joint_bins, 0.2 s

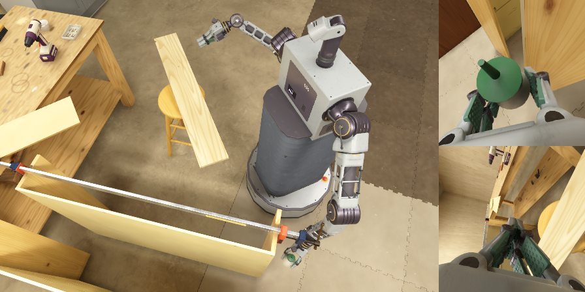R joints -35 16 70 126 -93 60 -129, 339 -642 998, 94 -4 -33, -33 1 -94, 0. L joints 27 46 -119 57 -41 -39 -10, 315 534 365, 59 23 -77, 36 -93 0, 58. Torso joints 310. Camera 688 647 2119, -14 -48 -87, -92 38 -5

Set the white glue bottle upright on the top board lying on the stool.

128 128 128 128 128 128 128 0 128 128 129 128 128 128 128 119 142
